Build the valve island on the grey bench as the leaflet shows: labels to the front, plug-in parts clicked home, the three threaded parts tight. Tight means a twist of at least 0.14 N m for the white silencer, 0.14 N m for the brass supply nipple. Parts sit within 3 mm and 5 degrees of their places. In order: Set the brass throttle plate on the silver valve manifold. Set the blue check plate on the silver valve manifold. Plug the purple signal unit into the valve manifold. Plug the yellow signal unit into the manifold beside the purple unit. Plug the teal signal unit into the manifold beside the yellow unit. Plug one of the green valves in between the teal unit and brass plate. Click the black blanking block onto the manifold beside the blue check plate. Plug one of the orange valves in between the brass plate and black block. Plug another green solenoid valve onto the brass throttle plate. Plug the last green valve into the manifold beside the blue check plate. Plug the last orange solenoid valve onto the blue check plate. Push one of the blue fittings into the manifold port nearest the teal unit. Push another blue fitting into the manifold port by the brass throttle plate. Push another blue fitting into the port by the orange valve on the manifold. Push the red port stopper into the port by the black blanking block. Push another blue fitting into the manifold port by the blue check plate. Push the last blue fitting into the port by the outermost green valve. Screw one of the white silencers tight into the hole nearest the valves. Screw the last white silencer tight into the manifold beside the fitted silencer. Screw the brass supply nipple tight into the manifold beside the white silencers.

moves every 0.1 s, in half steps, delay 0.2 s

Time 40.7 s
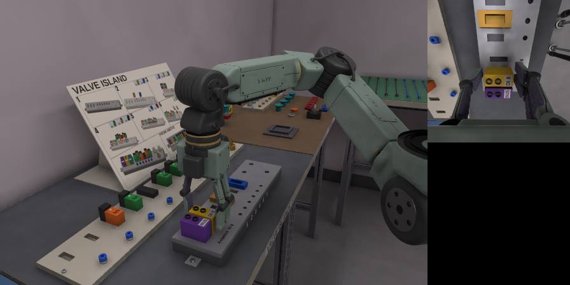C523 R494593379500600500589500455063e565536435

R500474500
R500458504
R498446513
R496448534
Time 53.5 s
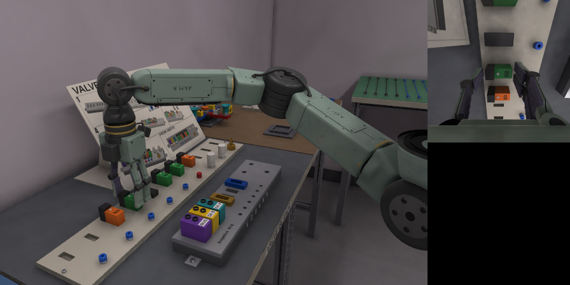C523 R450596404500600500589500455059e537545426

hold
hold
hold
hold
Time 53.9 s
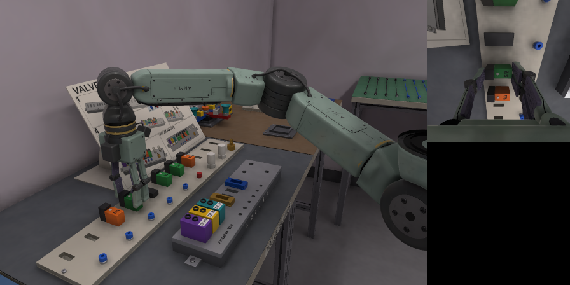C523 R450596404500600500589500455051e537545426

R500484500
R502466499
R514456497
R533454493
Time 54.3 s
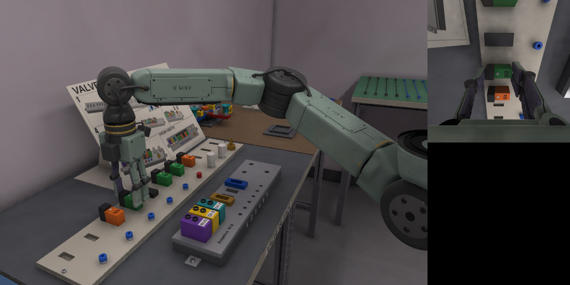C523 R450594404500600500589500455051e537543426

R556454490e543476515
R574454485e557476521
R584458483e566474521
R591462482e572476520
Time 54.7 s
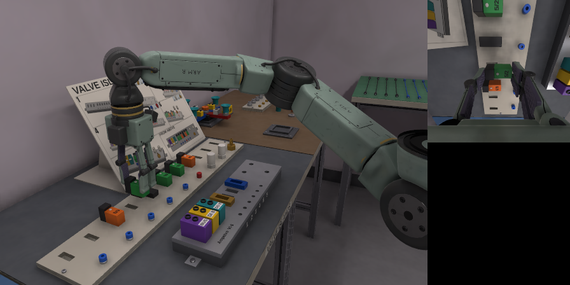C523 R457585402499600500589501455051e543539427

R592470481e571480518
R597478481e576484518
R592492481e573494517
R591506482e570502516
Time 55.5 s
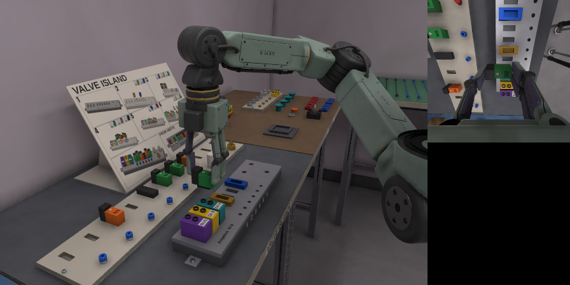C523 R495578395499600501589501455051e574534435

R506530499
R503520501
hold
R500502500
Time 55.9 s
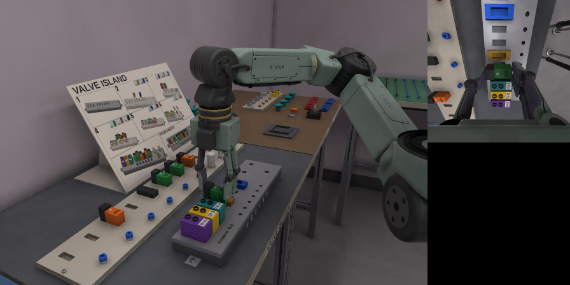C523 R499587394500600500589500455051e578537438

hold
hold
R500504500
R500510500
R500512500
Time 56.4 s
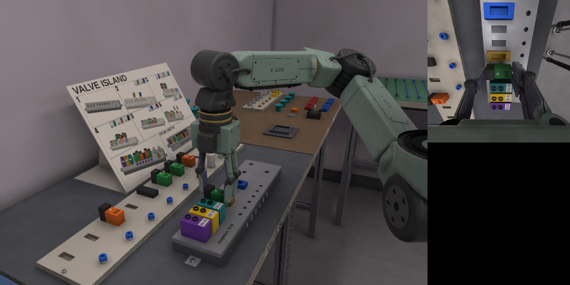C523 R499587394500600500589500455051e578537438

R500510500
R500512500
R500516500
R500520500
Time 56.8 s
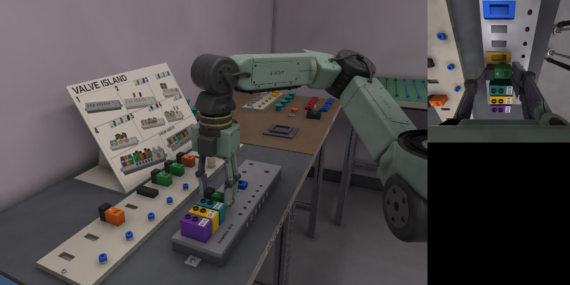C523 R499589394500600500589500455051e578538438

R500520500
R500520500
hold
R500504500
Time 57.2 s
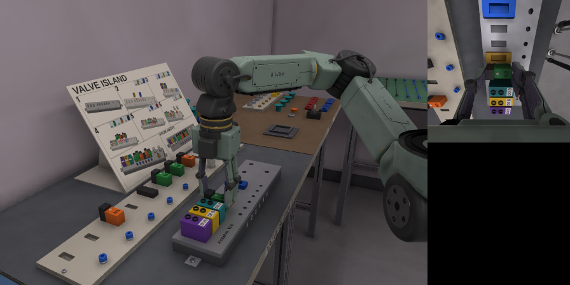C523 R499591394500600500589500455051e578539438

R500498500
R500496500
hold
hold
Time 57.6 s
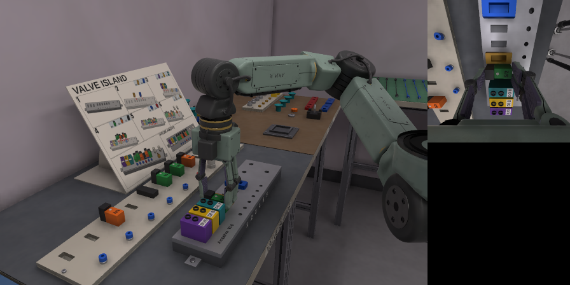C523 R499591394500600500589500455051e578539438

R500496500500500500510
hold
hold
hold
R500490500
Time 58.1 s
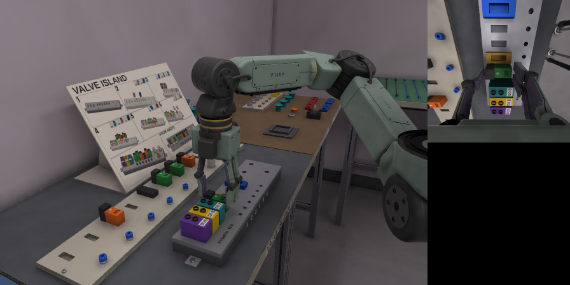C523 R499590394500600500589500455061e578538438

R500474500
R491460505
R476454511e479486491
R453460522500500500505e461492492
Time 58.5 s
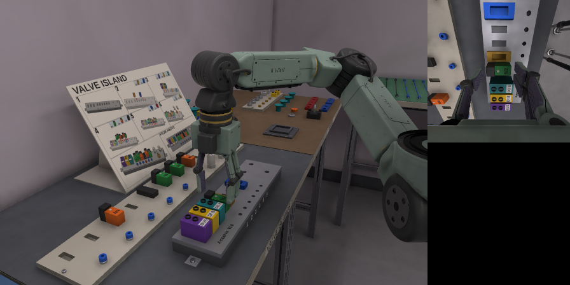C523 R499587394500600500589500455061e578537438

R430478534e445498491
R416498542
R409514543
R408522544
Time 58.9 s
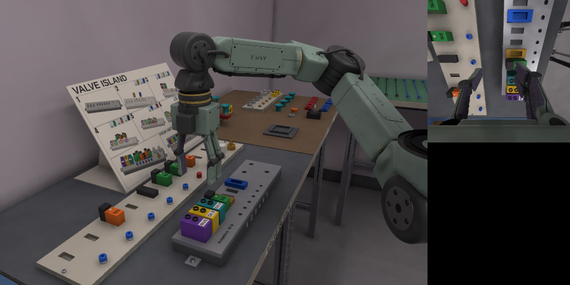C523 R485580401500600499589499455066e567536435

R412530544
R419534540
R430536534
R445534528
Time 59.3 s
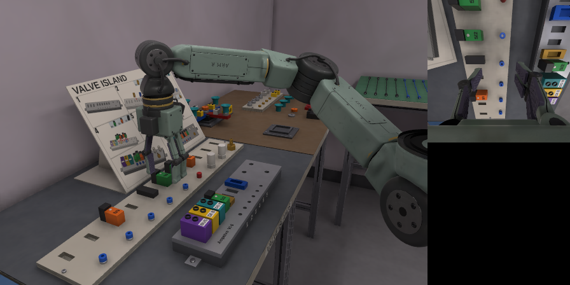C523 R468585409501600499589499455066e555538433

R459532520
R473528513
R485522506
R495514503
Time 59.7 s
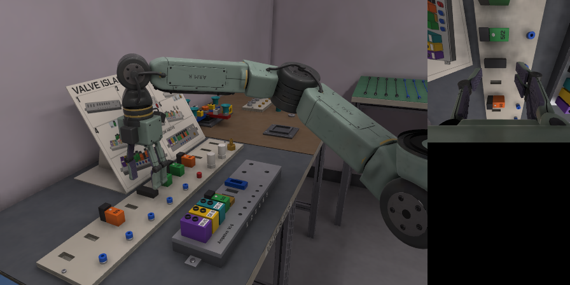C523 R456592415500600499589499455066e544544430

hold
hold
hold
R500512500
R500524500500502500497
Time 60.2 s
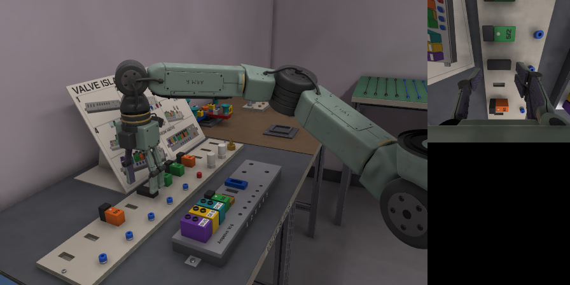C523 R455594415500600500589500455066e544545430

R502526499
R502520499500500500500
R500514500
R498510501
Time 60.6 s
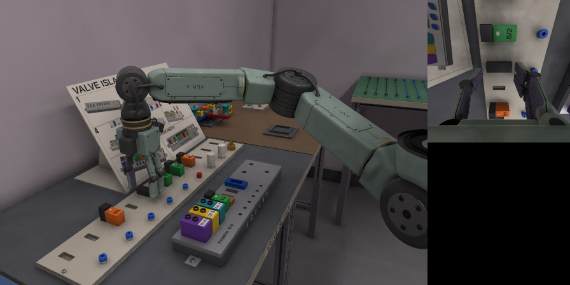C523 R456599415500600500589500454063e544547431

hold
hold
R500500500500500500478
hold
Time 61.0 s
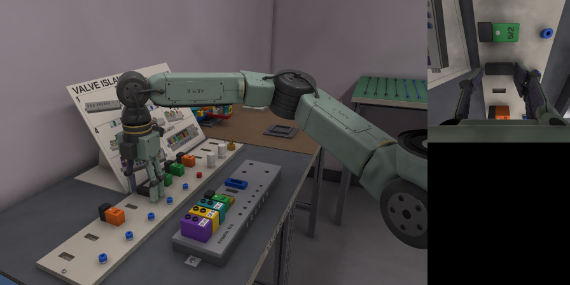C523 R455600415500600500589500454063e544547432

hold
hold
hold
hold
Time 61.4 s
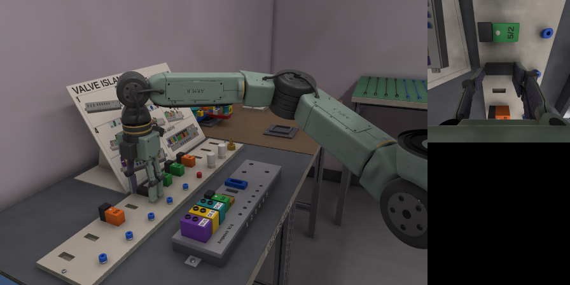C523 R455600415500600500589500454053e544547432

hold
hold
hold
hold
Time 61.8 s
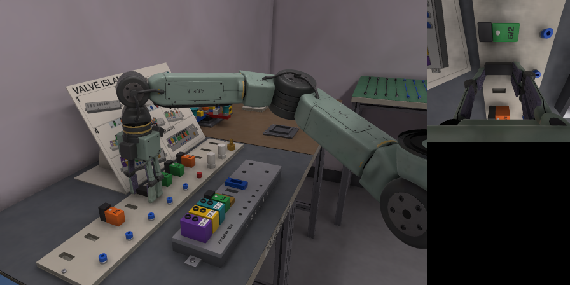C523 R455600415500600500589500454051e544547432

R501482502
R504466500e501490497
R519460497e514486501
R538466495e532480508
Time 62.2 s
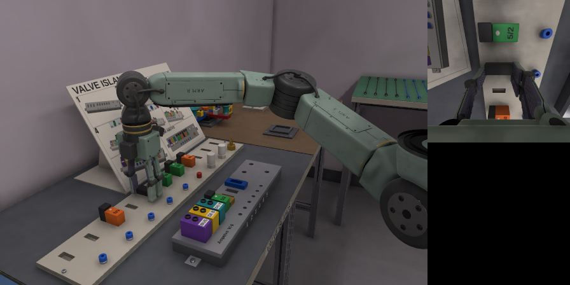C523 R455599415500600500589500454051e544547431

R564470492e555480518
R588474490e577480524
R602482490e589484524
R602486490e589490520
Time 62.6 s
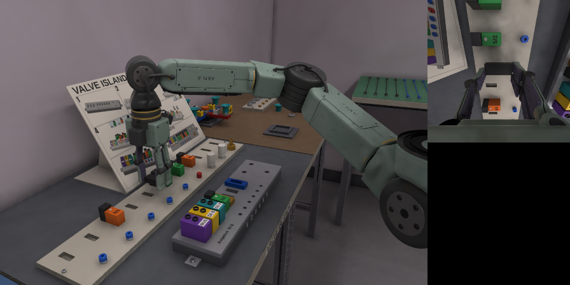C523 R464591414499600500589501454051e551543433

R604492486e591494516
R600496486e586498512
R590500489
R578504492
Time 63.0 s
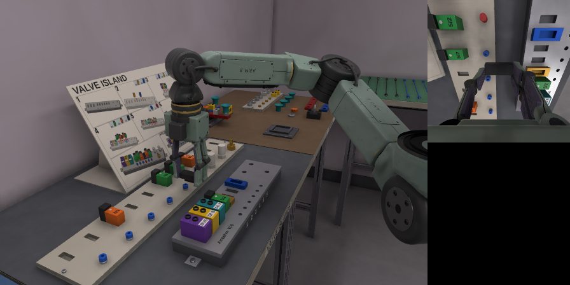C523 R489588411499600501589501454051e577540439

R564510492
R547512495
R528514496
R511514499
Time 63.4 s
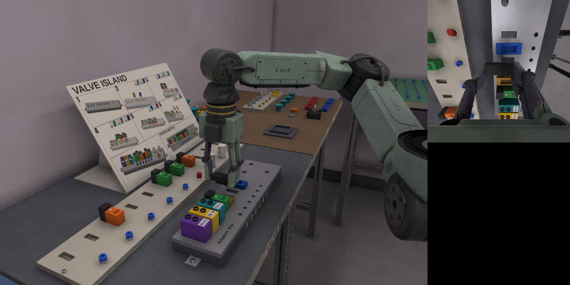C523 R503589410499600500589501454051e588541439

R503510501
hold
hold
R500506500
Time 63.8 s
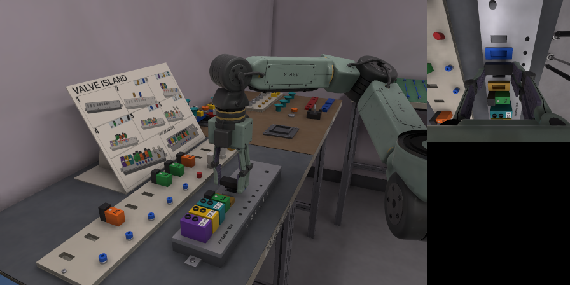C523 R507592409500600500589500454051e592542440

R500512500
R500512500
R500510500
R500512500
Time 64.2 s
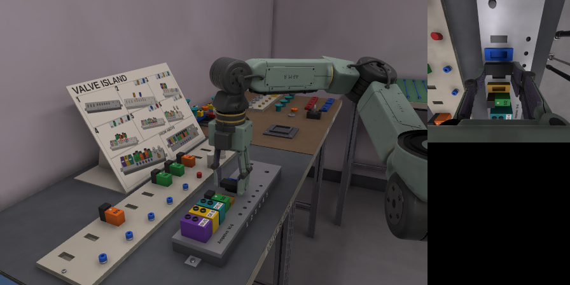C523 R507593410500600500589500454051e592542440

R500516500
R500516500
R500518500
R500518500
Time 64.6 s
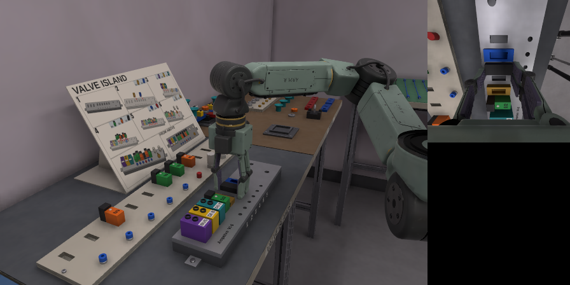C523 R507595409500600500589500454051e592543440

hold
R500506500
R500498500
R500494500
hold
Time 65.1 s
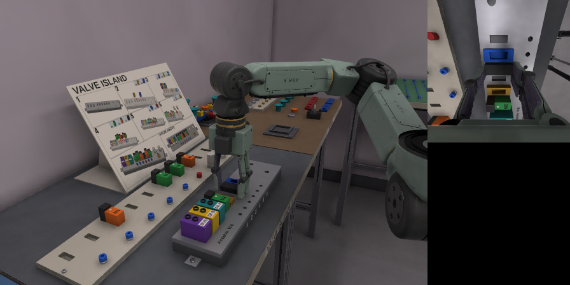C523 R507595409500600500589500454051e592543440

hold
R500494500500498500510
hold
hold
hold
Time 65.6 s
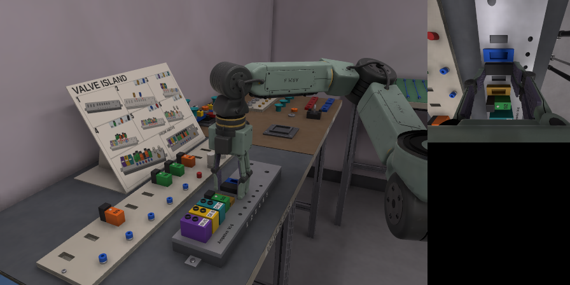C523 R507595409500600500589500455053e592543440

R499492498
R497476499e492494498
R481464494e477486496
R457460487e450478493
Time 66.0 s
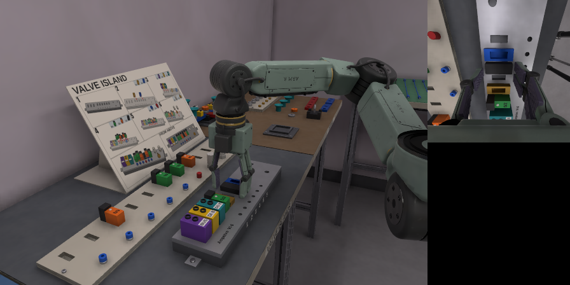C523 R507593409500600500589500455061e591542440

R429464480500502500505e424474490
R410470474e404476484
R402478472e397480479
R399486471e397486475
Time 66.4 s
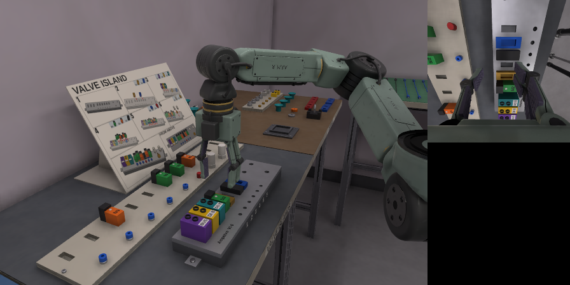C523 R498586407500600500589500454061e582538438

R399492471e399492471
R397494470e401498465
R399500471e404504462
R399504471
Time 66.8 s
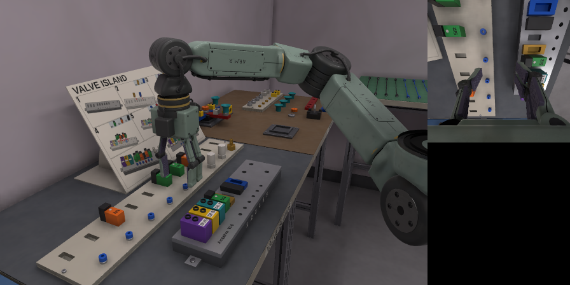C523 R474582399501600500589499454066e554535431

R406510474
R419516476
R435522481
R452526488
